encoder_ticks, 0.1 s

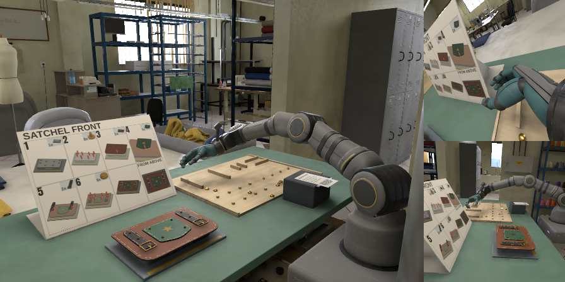R joints 20 62 15 49 56 61 -7, 671 61 103, -15 93 -34, 96 5 -29, 31, tips 13 17 104, 18 61 105, 3 61 105. Torso joints 505. Base. Camera -171 746 450, 70 -67 -24, -69 -72 -1
2271,2755,2219,2603,2680,2746,1970,31,13,17,104,18,61,105,3,61,105,505,0,0,2048

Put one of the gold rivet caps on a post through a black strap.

2282,2728,2219,2622,2645,2776,1865,32,13,17,105,18,60,105,3,62,105,505,0,0,2048
